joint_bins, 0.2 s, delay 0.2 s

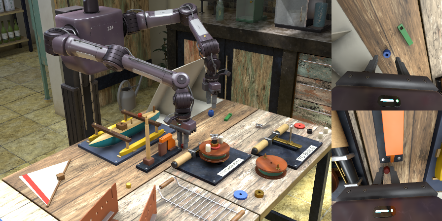R joints 84 -15 -137 23 -62 37 50, 630 -28 815, 0 0 -100, -100 0 0, 18. L joints 102 44 -123 84 -67 11 10, 538 304 867, 0 0 -100, 87 -49 0, 50. Torso joints 720. Base. Camera 1602 -1200 1677, -61 67 -42, 75 66 -3

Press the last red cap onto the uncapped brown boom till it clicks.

130 129 131 131 126 126 127 1 128 128 128 128 128 128 128 117 128 128 128 128
